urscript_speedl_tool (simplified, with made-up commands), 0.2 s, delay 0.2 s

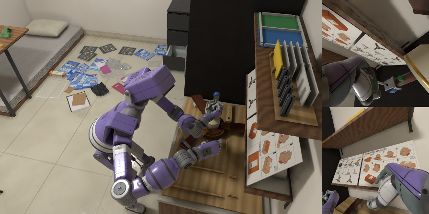R 246 996 756, 36 56 75, 91 -40 -14, 32, tips 15 15 124, 15 79 126, 6 43 74, -10 40 66. L 318 1062 1103, 16 -33 93, -93 26 26, 3, tips 18 -34 106, 18 -58 108, 7 -45 62, -10 -43 56. Base. Camera 2181, -1 71 71, 100 1 0

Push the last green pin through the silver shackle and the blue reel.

right: speedl(in_tool([0.000, 0.000, 0.000, 0.00, 0.00, 0.00]), a=5)
right: rq_move(171)
right: set_thumb([0.000, 0.000, 0.000])
right: set_index([0.000, 0.000, 0.000])
right: set_middle([0.000, 0.000, 0.000])
right: set_ring([0.000, 0.000, 0.000])
left: speedl(in_tool([0.002, -0.001, 0.006, 0.00, 0.00, 0.00]), a=5)
left: rq_move(254)
left: set_thumb([0.000, 0.000, 0.000])
left: set_index([0.000, 0.000, 0.000])
left: set_middle([0.000, 0.000, 0.000])
left: set_ring([0.000, 0.000, 0.000])
set_base([0.000, 0.000, 0.00])
